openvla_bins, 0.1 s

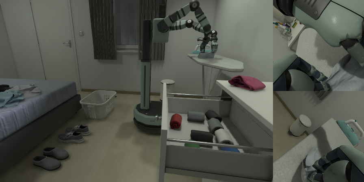R 674 -402 1570, 1 95 32, 15 -32 94, 1, tips 13 34 104, 17 48 105, 4 46 106, -11 42 103. L 773 -396 1541, 1 95 31, 15 -31 94, 0, tips 13 -31 105, 18 -43 106, 2 -42 106, -10 -38 103. Base. Camera 1066, 0 -95 -32

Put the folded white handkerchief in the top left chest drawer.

128 128 128 128 128 128 0 128 128 128 128 128 128 128 128 128 128 128 128 128 128 128 128 128 128 0 128 128 128 128 128 128 128 128 128 128 128 128 128 128 128
